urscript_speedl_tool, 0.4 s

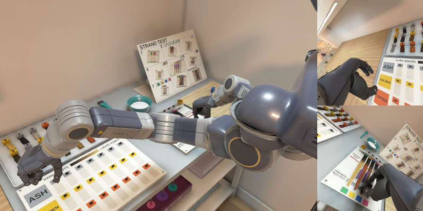R 188 612 801, 0 100 0, -69 0 72, 2, tips 15 34 124, 16 57 125, 7 45 63, -10 43 56, -22 42 51. L -276 527 429, 1 100 0, 100 -1 -2, 36, tips 16 -21 124, 24 -72 126, 6 -72 125, -10 -40 66, -22 -39 60. Base. Camera 692, 2 56 83, 100 -3 0

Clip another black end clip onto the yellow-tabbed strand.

speedl(in_tool([0.041, 0.002, 0.060, 0.00, 0.00, 0.00]), a=5) # right
rq_move(255) # right
set_thumb([0.000, 0.000, 0.000]) # right
set_index([0.000, 0.000, 0.000]) # right
set_middle([0.000, 0.000, 0.000]) # right
set_ring([0.000, 0.000, 0.000]) # right
set_little([0.000, 0.000, 0.000]) # right
speedl(in_tool([0.000, 0.000, 0.000, 0.00, 0.00, 0.00]), a=5) # left
rq_move(159) # left
set_thumb([0.000, 0.000, 0.000]) # left
set_index([0.000, 0.000, 0.000]) # left
set_middle([0.000, 0.000, 0.000]) # left
set_ring([0.000, 0.000, 0.000]) # left
set_little([0.000, 0.000, 0.000]) # left
set_base([0.000, 0.000, 0.000])
